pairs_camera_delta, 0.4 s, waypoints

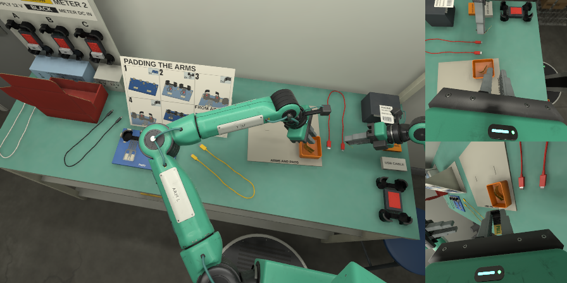R 493 -4 924, -69 15 71, 70 41 59, 17. L 331 -13 860, 62 43 66, -31 90 -30, 16. Base. Camera 996, -1 -39 -92

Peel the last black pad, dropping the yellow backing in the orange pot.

R: position x=+0 y=+0 z=+0 grip=-2 | L: position x=+61 y=+4 z=-11 rotation rx=+16.7 ry=+15.1 rz=+14.7
